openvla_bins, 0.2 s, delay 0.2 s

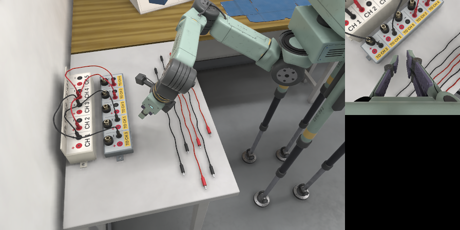R -87 -11 847, -41 34 85, 52 -67 52, 20. Base. Camera 772, 0 -61 -79

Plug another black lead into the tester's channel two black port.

148 152 118 115 157 144 42 128 128 128
